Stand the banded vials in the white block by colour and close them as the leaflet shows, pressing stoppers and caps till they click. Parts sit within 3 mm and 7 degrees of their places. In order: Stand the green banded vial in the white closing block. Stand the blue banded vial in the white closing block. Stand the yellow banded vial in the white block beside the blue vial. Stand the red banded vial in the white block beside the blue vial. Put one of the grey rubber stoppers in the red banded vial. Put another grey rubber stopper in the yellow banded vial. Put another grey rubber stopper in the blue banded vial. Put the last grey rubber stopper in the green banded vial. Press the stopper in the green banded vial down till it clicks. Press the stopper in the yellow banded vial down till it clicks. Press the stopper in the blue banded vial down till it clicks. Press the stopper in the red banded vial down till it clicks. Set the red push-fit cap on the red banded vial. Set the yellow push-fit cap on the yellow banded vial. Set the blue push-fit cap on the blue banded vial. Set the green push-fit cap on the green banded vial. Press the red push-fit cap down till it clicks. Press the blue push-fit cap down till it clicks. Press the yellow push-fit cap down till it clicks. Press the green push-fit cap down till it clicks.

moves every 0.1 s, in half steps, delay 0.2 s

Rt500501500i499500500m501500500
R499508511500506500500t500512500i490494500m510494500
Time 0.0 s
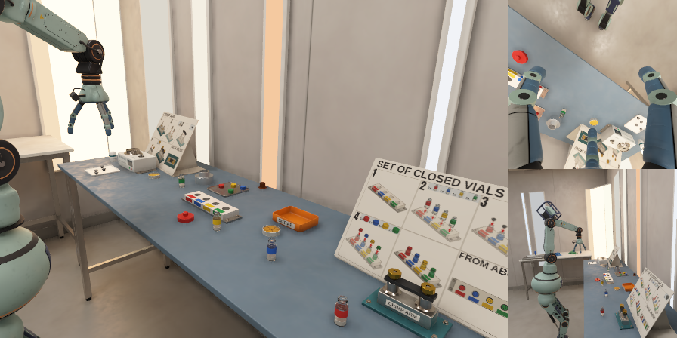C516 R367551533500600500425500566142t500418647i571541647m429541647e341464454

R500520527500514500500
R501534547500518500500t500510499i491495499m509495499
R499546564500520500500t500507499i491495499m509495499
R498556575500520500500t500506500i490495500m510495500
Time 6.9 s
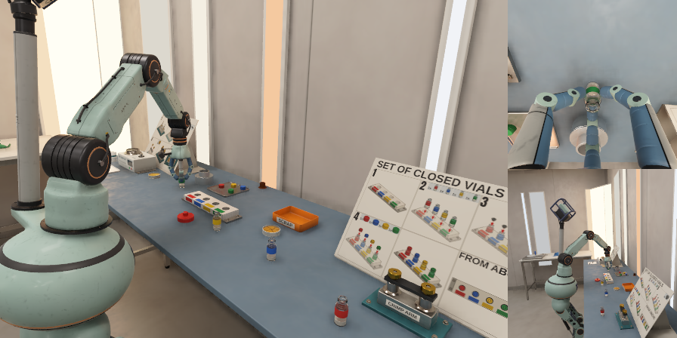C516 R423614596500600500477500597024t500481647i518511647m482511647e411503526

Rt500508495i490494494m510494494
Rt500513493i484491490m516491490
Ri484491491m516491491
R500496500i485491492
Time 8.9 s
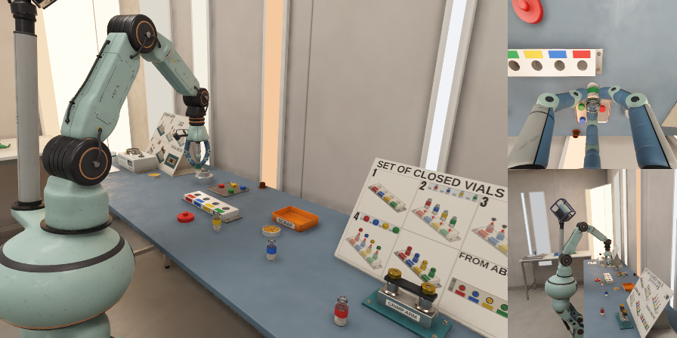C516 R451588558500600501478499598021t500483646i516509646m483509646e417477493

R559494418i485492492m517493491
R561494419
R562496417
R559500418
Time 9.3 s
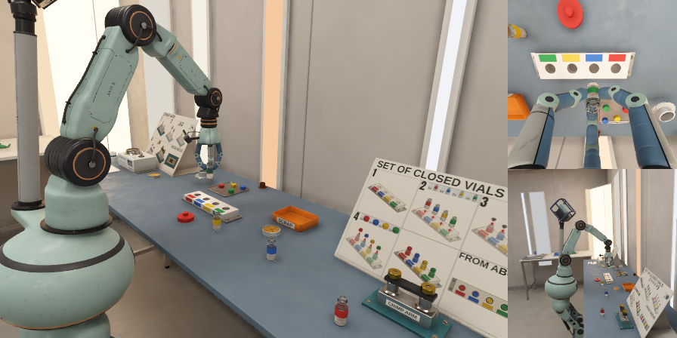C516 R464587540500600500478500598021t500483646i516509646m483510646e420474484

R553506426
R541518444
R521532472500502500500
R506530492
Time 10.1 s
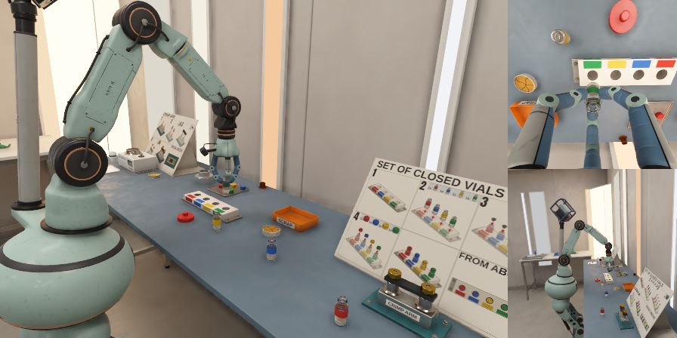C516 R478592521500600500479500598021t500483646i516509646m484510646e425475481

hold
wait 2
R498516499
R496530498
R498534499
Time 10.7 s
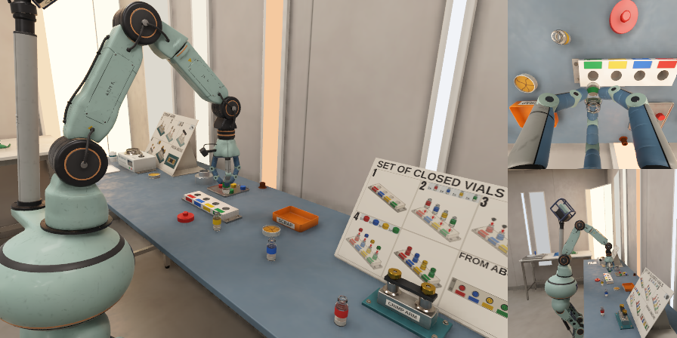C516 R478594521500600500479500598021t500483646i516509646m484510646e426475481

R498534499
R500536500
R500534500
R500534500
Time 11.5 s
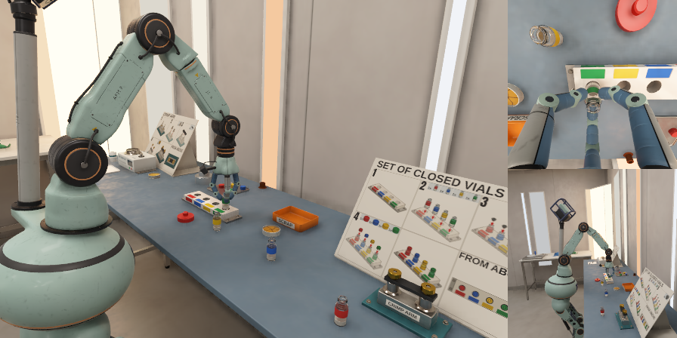C516 R478609521500600500479500598021t500483646i516510646m483509646e433481487

R500512500
hold
R500502500t500511495i485491492m517492491
hold
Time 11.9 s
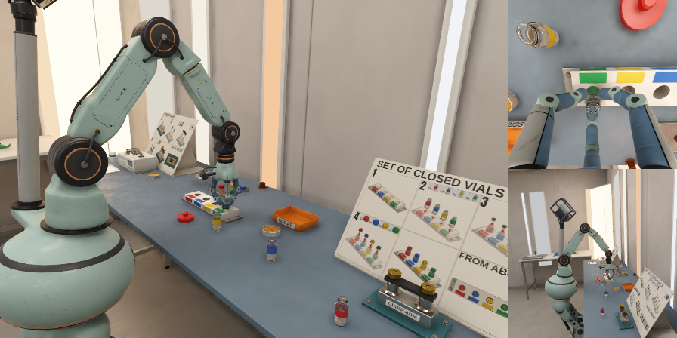C516 R478612521500600500479500598021t500483646i516510646m483509646e434483488

hold
Rt500509496i489494494m513494493
Rt500503499i496498498m505498498
Rt500499500i501501500m499500500
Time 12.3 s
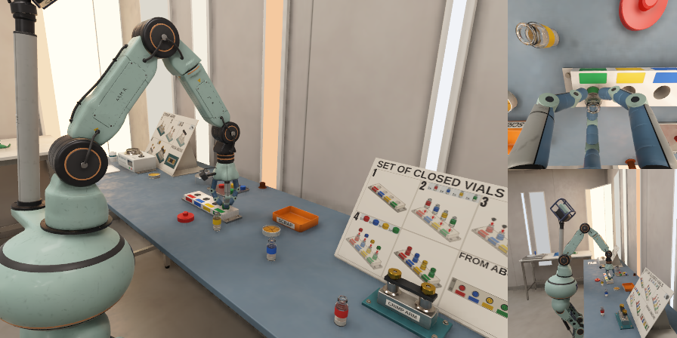C516 R478612521500600500479500598021t500483646i516510646m483509646e435483488

Rt500497500i502502500m497501500
R500502500t500495500i504502500m496502500
Rt500492500i506503500m494504500
Ri504502500m496502500
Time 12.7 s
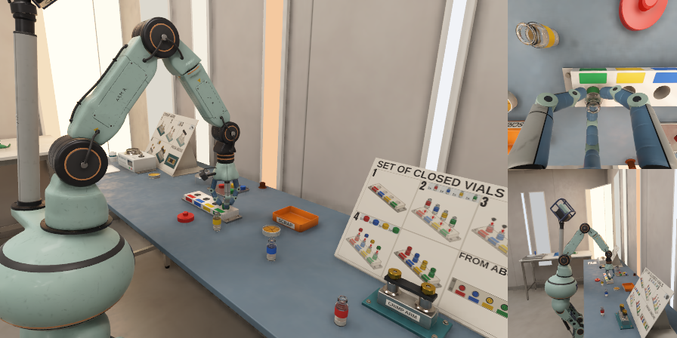C516 R478612521500600500479500598026t500481646i518511646m481511646e435483488

Rm498501500
hold
R500498500
R500496500
R500490500
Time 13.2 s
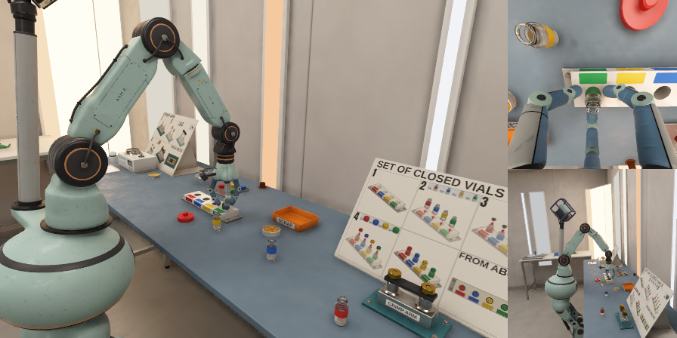C516 R478613521500600500479500598037t500474646i523514646m477513646e435483488

R500482500
R500462500
R503446495
R515444470
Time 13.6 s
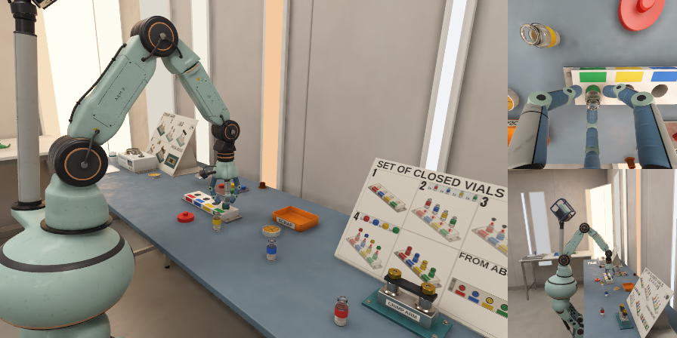C516 R478610521500600500479500598037t500474646i523514646m477513646e433482487

R531454442
R542470420
R548484408
R550492404
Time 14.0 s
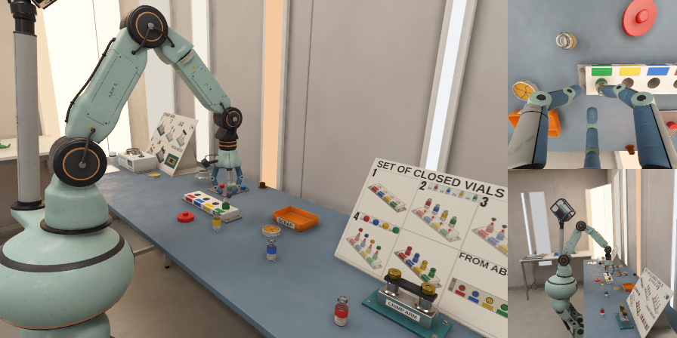C516 R481599514500600500479500598037t500474646i523514646m477513646e429477481

R551492402
R548494403500498500500
R551494402
R550494404
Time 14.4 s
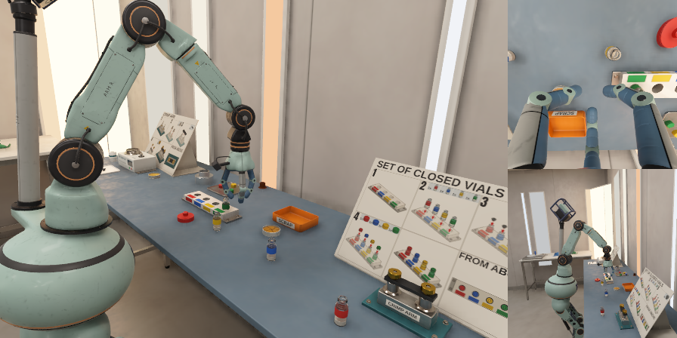C516 R494596491499600501478499598037t500474646i523514646m477513646e433476471

R549494406
R550496404
R550498404
R545504415
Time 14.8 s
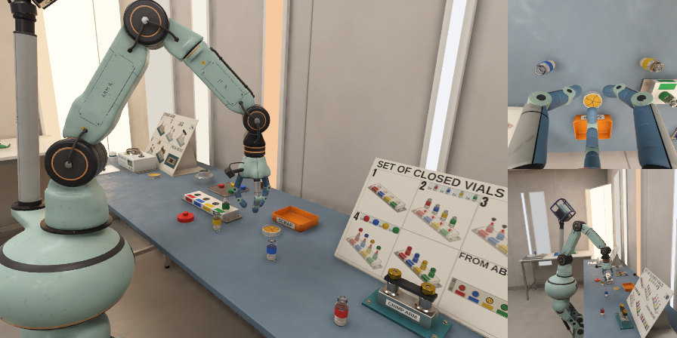C516 R505595470499600501478499597037t500473646i523514646m477513646e439478464

R537512427
R523526453
R510534480
R502524496498498499500
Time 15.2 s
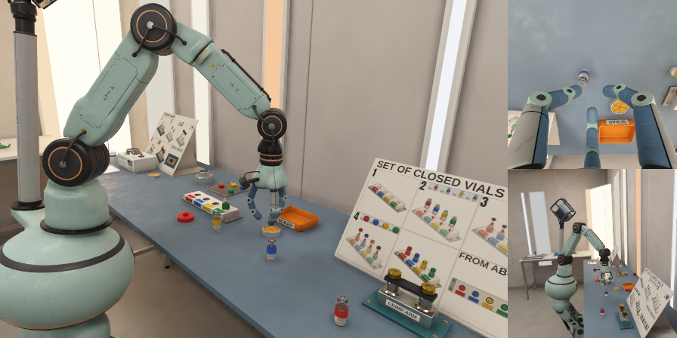C516 R513596454499600501478499597037t500473646i523514646m477513646e445481459

R500510500
hold
hold
hold
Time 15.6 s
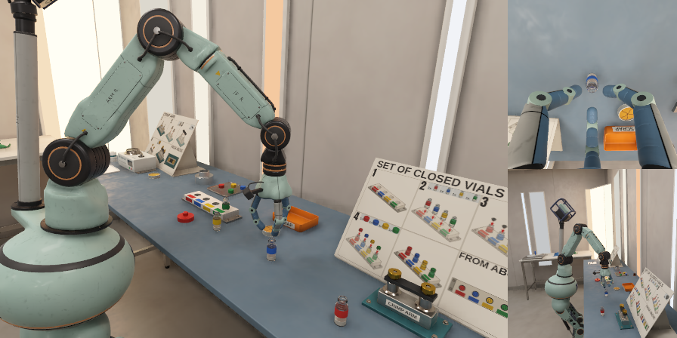C516 R515601451499600500477500597037t500473646i523514646m477513646e448483458

R499502502
hold
R500500500
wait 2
R501516498
R503532499
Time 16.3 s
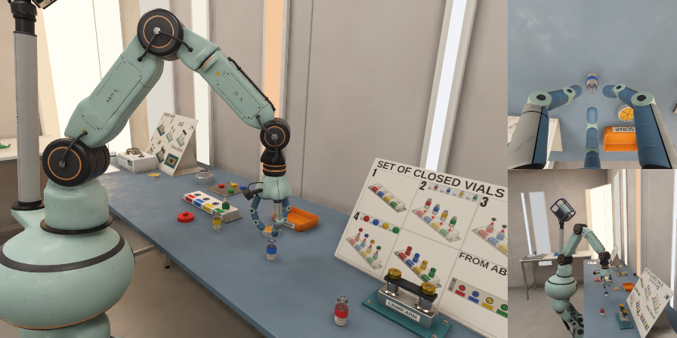C516 R515601451500600500477500597037t500473646i523514646m477513646e448483458

R503538499
R500538500
R498538499
R498536499
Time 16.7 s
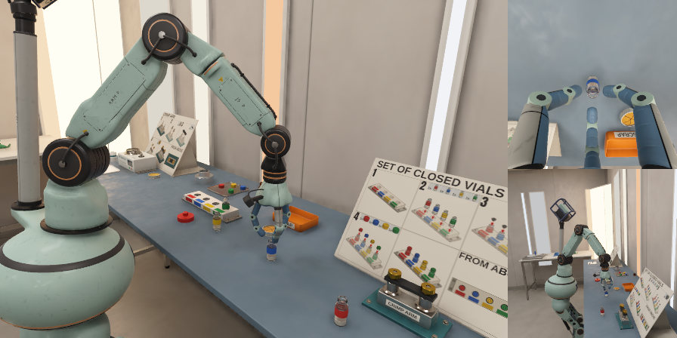C516 R515607451499600500477500597037t500473646i523514646m477513646e453487457

R500524500
R500510500
hold
R500500500
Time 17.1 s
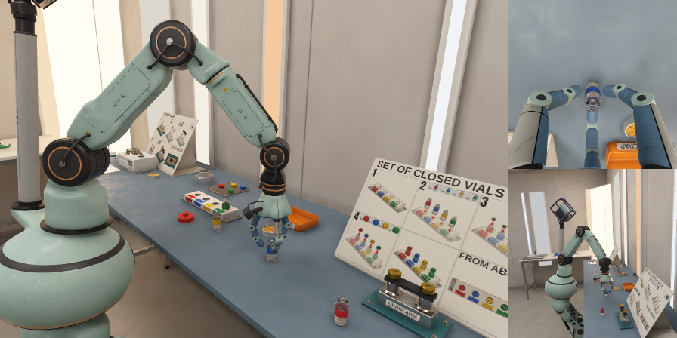C516 R515614451499600500477500597037t500473646i523514646m477513646e455489457

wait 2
Rt500504500i497498500m504498500
hold
Rt500504500
Rt500504500i497498500m504498500
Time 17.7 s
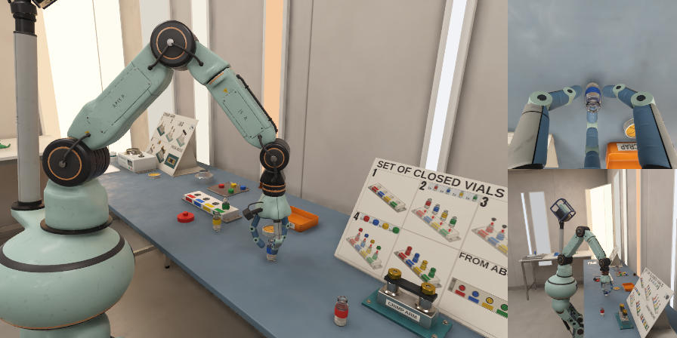C516 R515614451500600500477500597034t500475646i521513646m478512646e455489457

Rt500504500
Rt500504500i497498500m504498500
Rt500504500i497498500m504498500
Rt500501500i500499500m501500500
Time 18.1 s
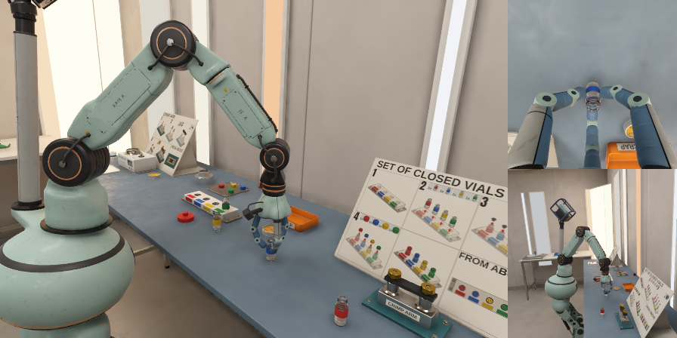C516 R515614451500600500477500597024t500481647i518511646m483510647e455489457

Rt500505498i494496497m507496497
Rt500510495i488493493m513493493
Rt500512494i484491492m516491491
hold
R500496500m514492492
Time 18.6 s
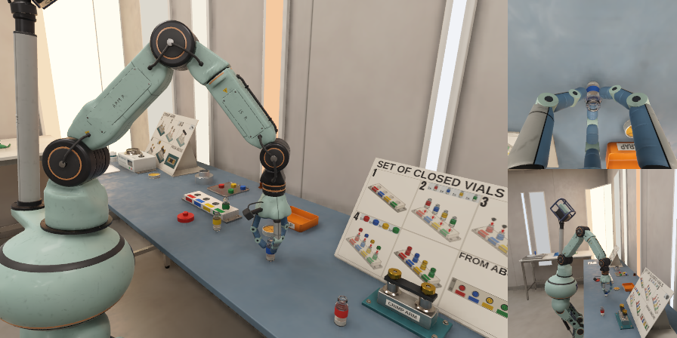C516 R515614451500600500477500597021t500482646i517510646m484509646e455489457

R500486500
R500470500
R499452502
R496436509
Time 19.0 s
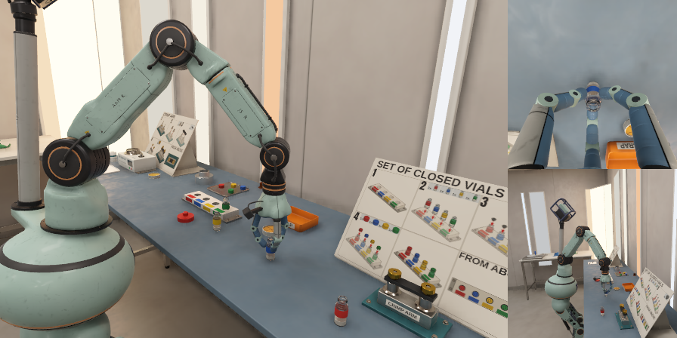C516 R515612451500600500477500597021t500482646i517510646m484509646e453488457

R487420522
R474424543
R460440567500500500500
R449464584
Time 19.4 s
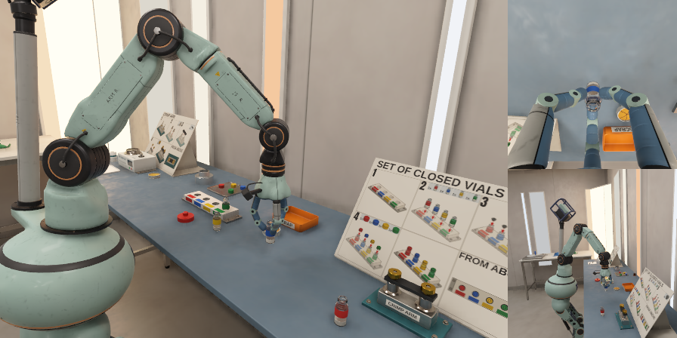C516 R513597454500600500477500597021t500482646i517510646m484509646e443480460

R446484590
R446494591
R444496590
R443496592
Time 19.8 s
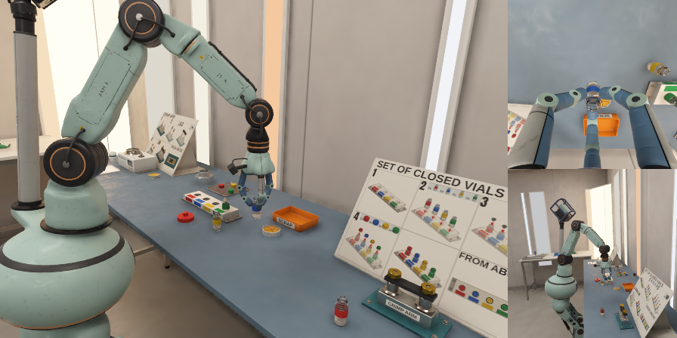C516 R503590470500600500477500597021t500482646i517510646m484509646e434475465

R446496591
R445498593
R446498591
R443498592
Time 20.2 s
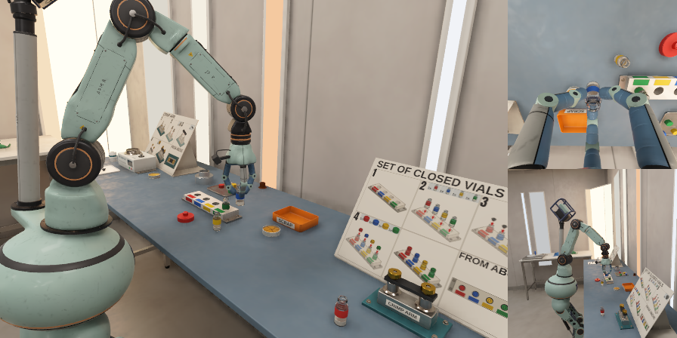C516 R489589492500600500477501597021t500482646i517510646m484509646e425472471

R442496594
R444496590
R445496593
R444498595
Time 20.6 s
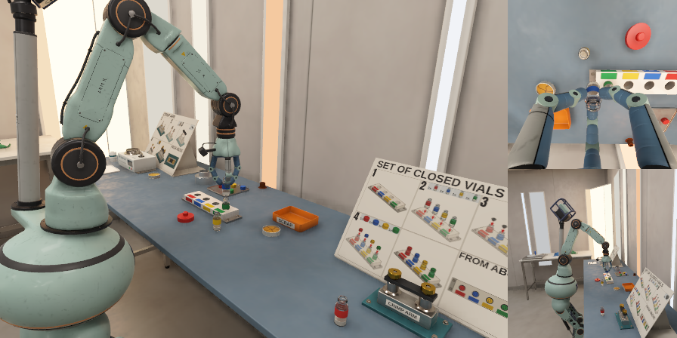C516 R477588512500600500477501597021t500482646i517510646m484509646e420472476

R445500593
R448504586
R453510577
R464520558i486490492
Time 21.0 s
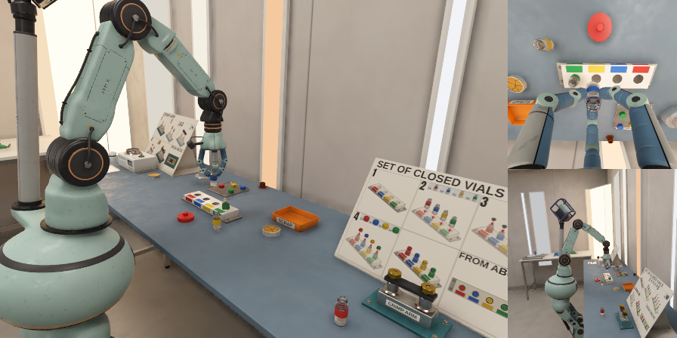C516 R464588533500600500477501597021t500482646i517510646m484509646e418473483

R482532531
R495530511
R499518502
R500506500
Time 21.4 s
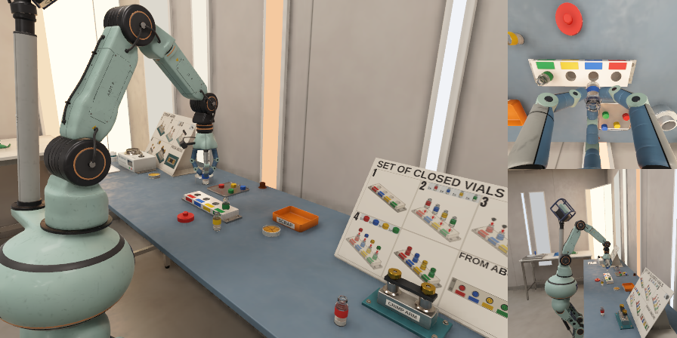C516 R458593543500600500477500597021t500482646i517510646m485509646e419476489

hold
hold
hold
hold
hold
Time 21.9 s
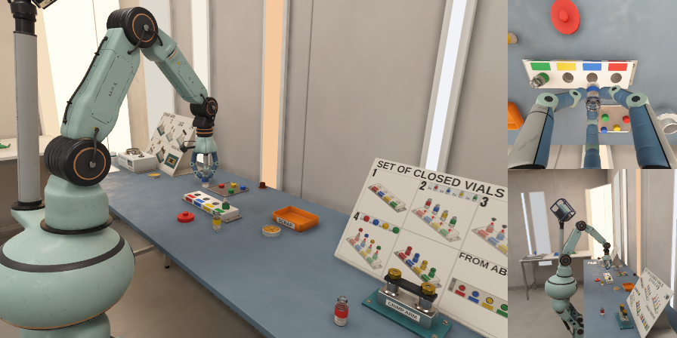C516 R457595543500600500477500597021t500482646i517510646m485509646e419476489

R503516499
R504532497
R503538499
R502538501
R500540500i485491492m513492493
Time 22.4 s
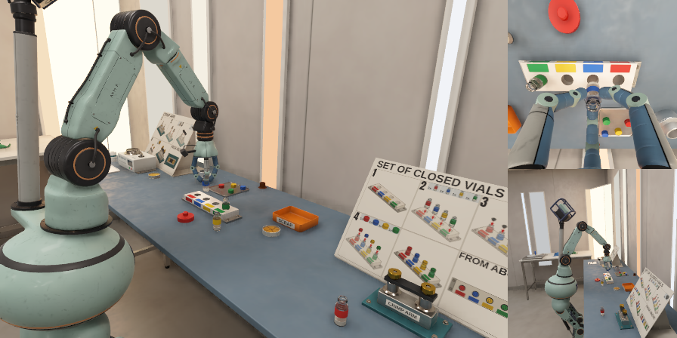C516 R458599543500600500477500597021t500482646i517510646m485509646e421477491

R499538497
R499536497
R500530500
R500520500
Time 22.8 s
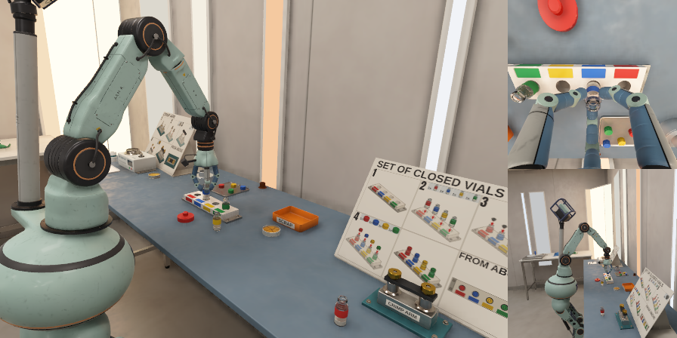C516 R458608543500600500477500597021t500482646i517510646m484509646e424481495

R500512500
R500506500
hold
hold
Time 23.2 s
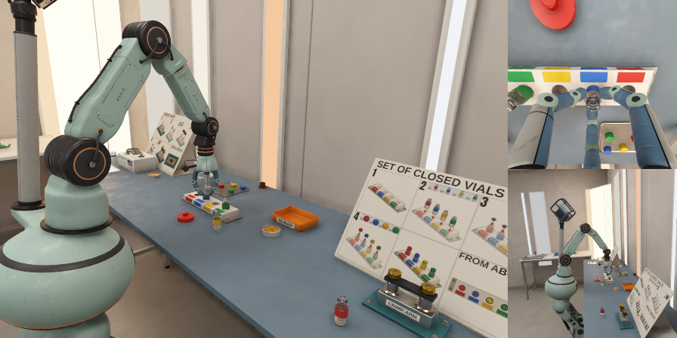C516 R458612543500600500477500597021t500482646i517510646m484509646e426483497

Rt500509496i489493494m510494495
Rt500503499i496498499m503498499
R500502500t500499500i501500500m499501500
Rt500497500i503501500m498501500
Rt500495500i504502500m496502500
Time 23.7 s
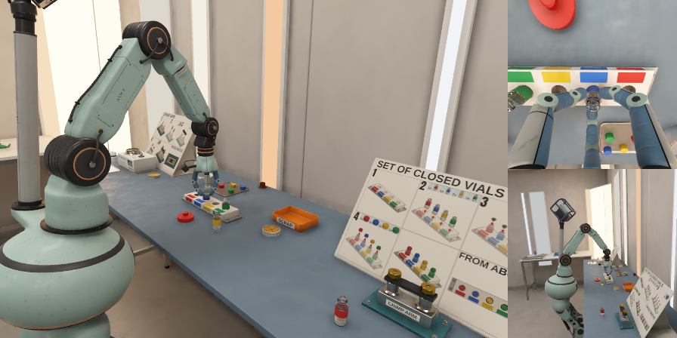C516 R458612543500600500477500597023t500481646i518511646m483509646e426483497

Rt500493500i506503500m495503500
Ri504502500m495503500
Ri502501500
hold
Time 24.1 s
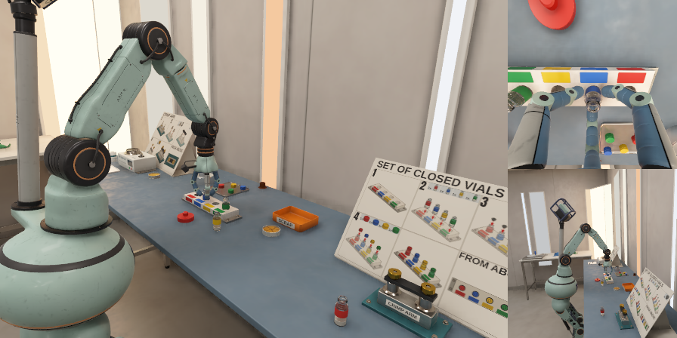C516 R458612543500600500477500597035t500474646i523513646m479512646e426483498

R500498500
R500496500
R500490500
R500480500
R500462500
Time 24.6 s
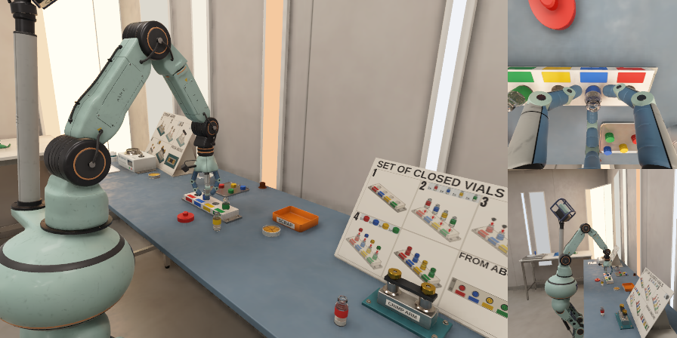C516 R458612543500600500477500597037t500474646i523513646m477513646e426483497

R502448496
R509446469
R519452440
R526466421
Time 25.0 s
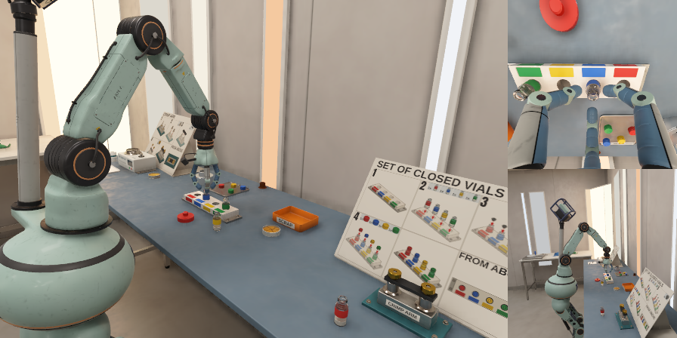C516 R458603542500600501477499597037t500474646i523513646m477513646e422478491

R528482411
R528490407
R528490407
R528492407
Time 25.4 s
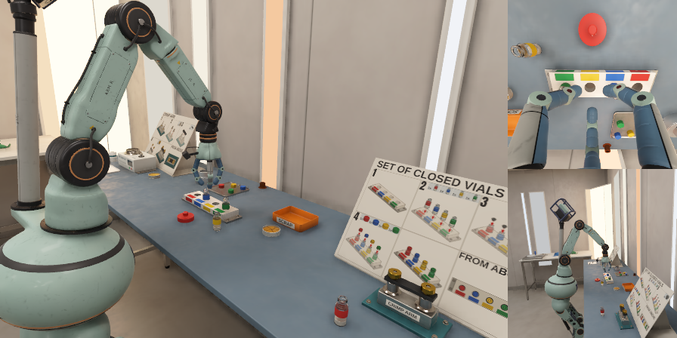C516 R464596524500600501477499597037t500474646i523513646m477513646e420472480

R529494405
R527500411
R525510423
R515524452
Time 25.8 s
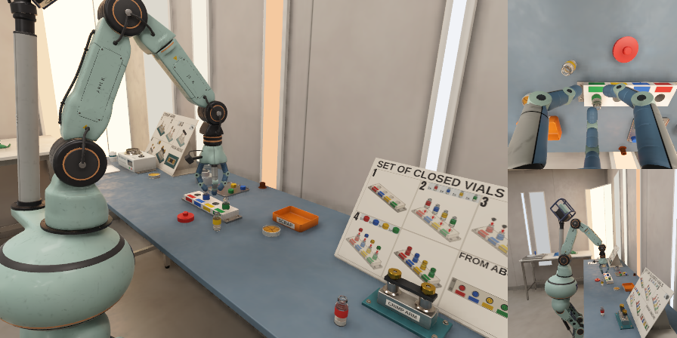C516 R470595503500600501477499597037t500474646i523513646m477513646e418470472

R506534479
R503526495
hold
R500502500
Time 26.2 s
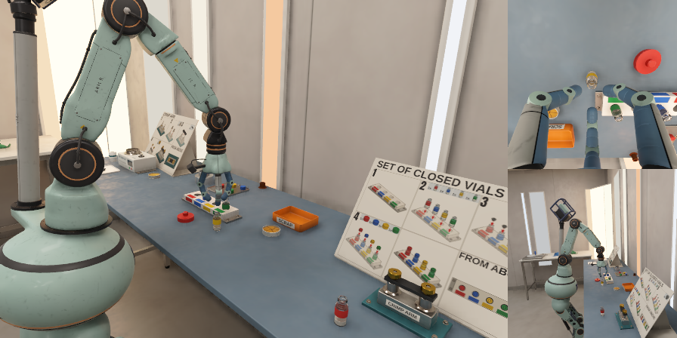C516 R473600494500600501477499597037t500473646i523513646m477513646e423471472

hold
hold
hold
hold
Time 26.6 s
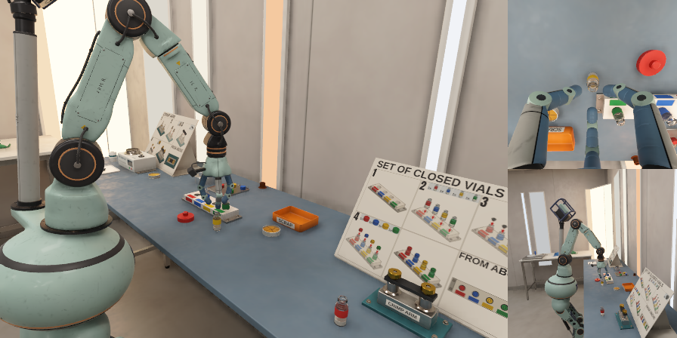C516 R473601494500600500477500597037t500473646i523513646m477513646e423472472

R498516499
R496532498
R496540498
R498540499
R498540499
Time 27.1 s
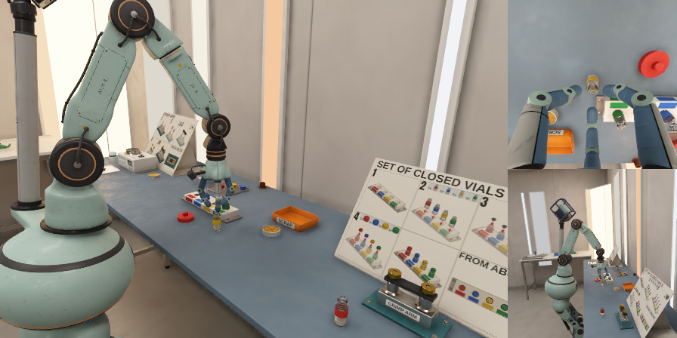C516 R473605494500600500477500597037t500473646i523513646m477513646e427474474

R500536500
R500522500
R500508500
hold
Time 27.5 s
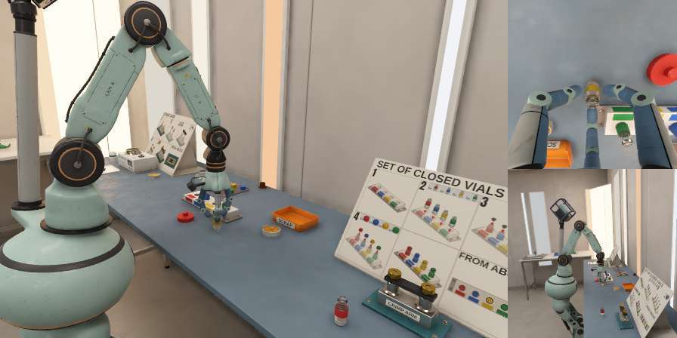C516 R473613494500600500477500597037t500473646i523513646m477513646e432477477

hold
Rt500504500i497498500m503498500
hold
Rt500504500i497498500m503498500
Rt500504500i497498500m504498500
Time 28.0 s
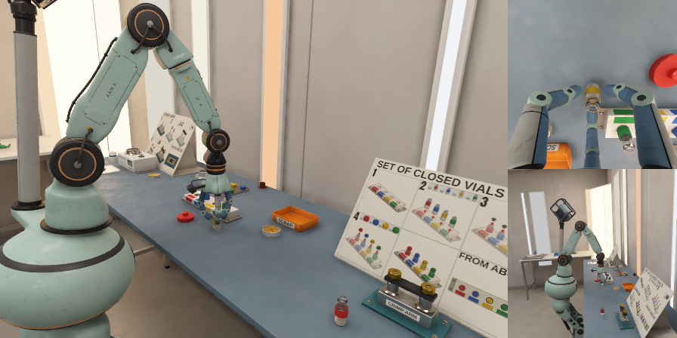C516 R473614494500600500477500597034t500475646i522512646m478512646e432477477

Rt500504500i497498500
Rt500504500i497498500m504498500
Rt500504500i497498500m504498500
Rt500499500i500501500m500501500
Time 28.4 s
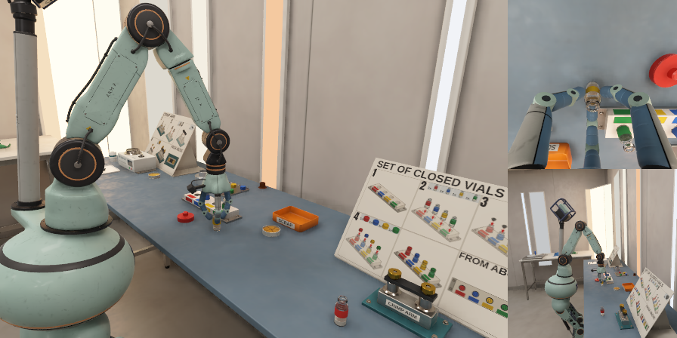C516 R473614494500600500477500597025t500481646i518510646m482510646e432477477

Rt500504498i494497497m506497497
Rt500509496i488493494m512493494
Rt500513494i484491491m516491491
Ri485492492
R500496500
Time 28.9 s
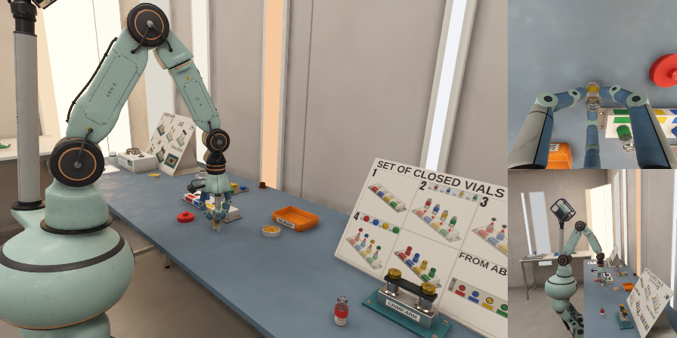C516 R473614494500600500477500597021t500482646i517509646m484509646e432477477

R500488500t500511495
R500472500
R499454502
R499434511
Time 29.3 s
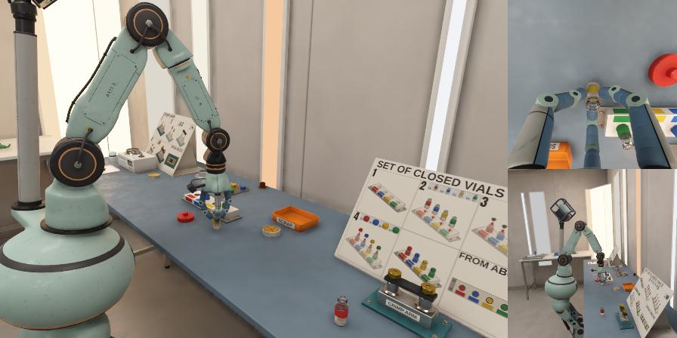C516 R473612494500600500477500597021t500483646i517509645m484509646e430475476

R497420528
R494422553
R492438579
R489460598
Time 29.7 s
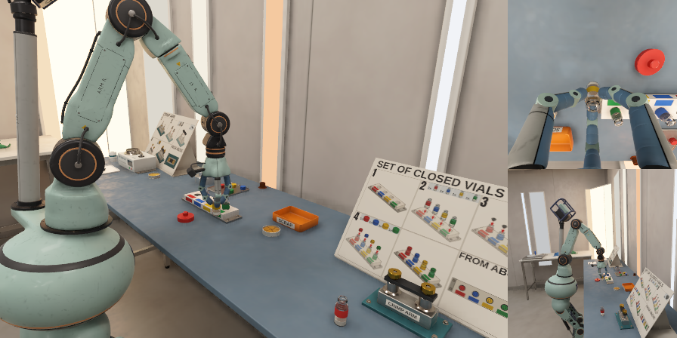C516 R472597498500600500477500597021t500483646i517509645m484509646e419470472

R489480606
R488494601
R488502592
R492514570500500500500
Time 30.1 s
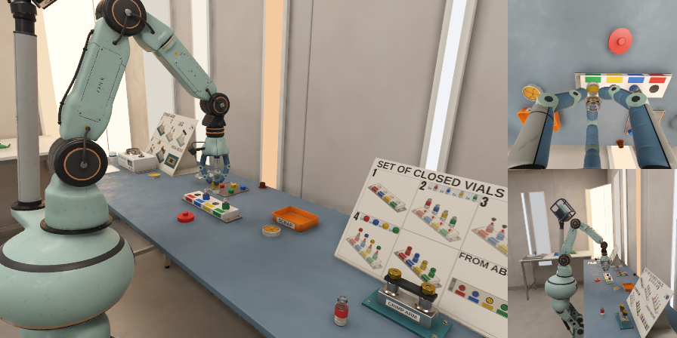C516 R470589519500600500477500597021t500483646i517509645m484509646e419472478

R497530537
R500530513
R499518502
hold
